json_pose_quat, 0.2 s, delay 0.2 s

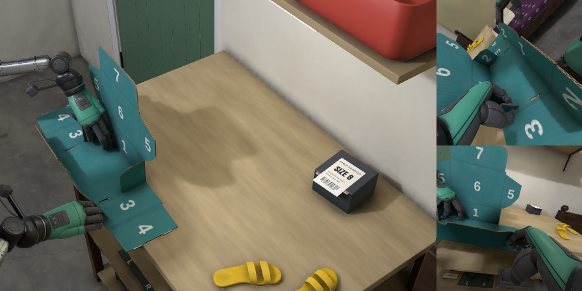R 414 -161 835, 40 38 -83, 91 -24 32, 50, tips 15 14 124, 21 79 125, 4 79 126, -12 81 121, -27 84 109. L 566 109 823, 12 13 -98, -4 99 12, 23, tips 16 -41 123, 20 -53 122, 2 -104 126, -12 -107 122, -29 -105 102. Base. Camera 142 -1145 1978, 41 60 -68, 83 -56 0
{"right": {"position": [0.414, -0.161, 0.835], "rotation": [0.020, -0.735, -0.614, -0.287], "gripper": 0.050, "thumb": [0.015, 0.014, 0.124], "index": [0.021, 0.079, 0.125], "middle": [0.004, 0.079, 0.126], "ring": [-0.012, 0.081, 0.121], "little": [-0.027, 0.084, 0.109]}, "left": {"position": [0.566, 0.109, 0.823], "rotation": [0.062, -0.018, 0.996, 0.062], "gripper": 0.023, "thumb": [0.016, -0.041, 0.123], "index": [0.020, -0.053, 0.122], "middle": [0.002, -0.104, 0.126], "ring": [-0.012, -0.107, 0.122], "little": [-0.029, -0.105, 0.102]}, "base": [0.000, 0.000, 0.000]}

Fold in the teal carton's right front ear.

{"right": {"position": [0.461, -0.133, 0.838], "rotation": [0.058, -0.749, -0.597, -0.280], "gripper": 0.037, "thumb": [0.015, 0.020, 0.124], "index": [0.021, 0.071, 0.125], "middle": [0.004, 0.071, 0.126], "ring": [-0.012, 0.072, 0.121], "little": [-0.027, 0.077, 0.109]}, "left": {"position": [0.566, 0.113, 0.808], "rotation": [0.052, -0.021, 0.995, 0.088], "gripper": 0.007, "thumb": [0.016, -0.056, 0.116], "index": [0.020, -0.041, 0.116], "middle": [0.000, -0.103, 0.127], "little": [-0.028, -0.105, 0.102]}}
